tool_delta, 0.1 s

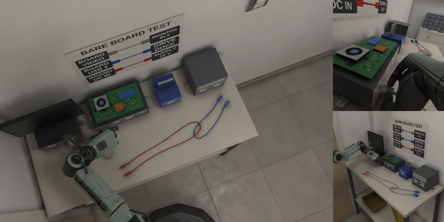R -273 1376 269, -12 90 42, 91 -7 41, 6, tips 21 38 129, 24 72 131, 8 54 76, -14 51 68. Camera 1418, 0 97 26, 100 0 0

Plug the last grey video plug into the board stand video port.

R503500500500500500494t503513494i503487493m500500500r500501500
